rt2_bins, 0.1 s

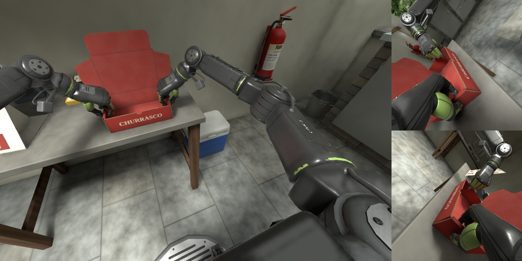R 630 -117 47, 26 7 -96, 1 100 7, 0, tips 16 36 123, 16 55 123, 6 47 62, -10 42 56, -22 42 51. L 631 123 60, 27 6 -96, 0 100 7, 0, tips 15 -39 122, 16 -57 123, 6 -45 63, -10 -43 56, -22 -41 51. Base. Camera 94 -31 425, 65 -26 -72, -38 -93 0

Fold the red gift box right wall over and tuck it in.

0 128 128 127 128 128 128 255 128 126 129 128 130 129 128 128 128 128 128 128 128 128 128 128 128 128 128 128 128 255 128 128 128 128 128 128 128 128 128 128 128 128 128 128 128 128 128 128
